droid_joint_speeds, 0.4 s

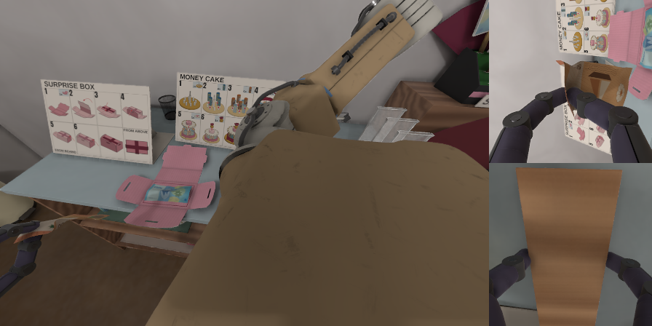R joints 55 141 -118 84 -37 34 -54, -166 -677 896, 4 0 -100, -10 100 0, 70, tips 0 -46 146, 0 41 146. L joints 78 25 -89 103 -5 10 76, 383 -116 1082, 2 -100 -9, 0 9 -100, 0, tips 0 3 146, 0 -8 147. Torso joints 476. Base. Head -80 46. Camera 35 -82 1345, 12 -68 -73, -98 -18 0

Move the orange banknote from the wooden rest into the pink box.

[0.22, -0.12, -0.21, -0.09, 0.07, -0.12, 0.00, 0.57, 0.000, 0.000, 0.000, 0.000, 0.000, 0.000, 0.00, 0.00, 0.00, 0.00, 0.00, 0.00, 0.00, 1.00, 0.000, 0.000, 0.000, 0.000, 0.000, 0.000, 0.000, 0.000, 0.000, 0.000, 0.00, 0.00]
